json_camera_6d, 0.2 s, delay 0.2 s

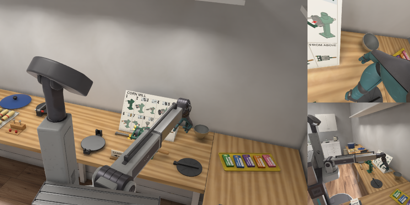R 182 188 1945, -40 87 30, 75 13 65, 93, tips 15 -10 122, 24 104 119, 6 105 123, -8 32 78, -18 32 70. Base. Camera 1285, 5 -86 -51
{"arm": {"position": [0.182, 0.188, 1.945], "rotation": [-0.521, -0.484, 0.703, 0.753, 0.127, 0.645], "gripper": 0.093, "thumb": [0.015, -0.010, 0.122], "index": [0.024, 0.104, 0.119], "middle": [0.006, 0.105, 0.123], "ring": [-0.008, 0.032, 0.078], "little": [-0.018, 0.032, 0.070]}, "base": [0.000, 0.000, 0.000]}

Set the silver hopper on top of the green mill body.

{"arm": {"position": [0.209, 0.172, 1.979], "rotation": [-0.735, -0.182, 0.653, 0.678, -0.209, 0.705], "gripper": 0.093, "thumb": [0.015, -0.010, 0.122], "index": [0.024, 0.104, 0.119], "middle": [0.006, 0.105, 0.123], "ring": [-0.008, 0.031, 0.078], "little": [-0.018, 0.032, 0.070]}, "base": [0.000, 0.000, 0.000]}
